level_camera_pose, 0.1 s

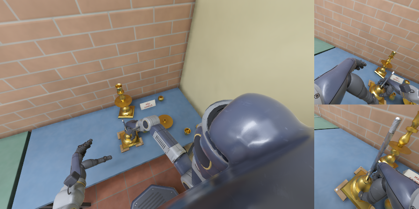R -172 707 341, -28 93 -25, -65 0 76, 32, tips 16 15 124, 15 80 125, 6 45 63, -10 43 56, -22 42 51. L -244 521 184, 43 55 72, 84 6 -54, 96, tips 15 12 123, 21 -106 124, 4 -106 125, -13 -107 122, -28 -104 102. Base. Camera 762, 0 77 64, 100 0 0
R457677335472593475435500576032t500500500i500500500m500500500r500500500l500500500 L439630296543555572584506446096t500500500i500500500m500500500r500500500l500500500 B500500500

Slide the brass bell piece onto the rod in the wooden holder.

R457677335472593476436500577035t500497500i500502500r500499500l501500500
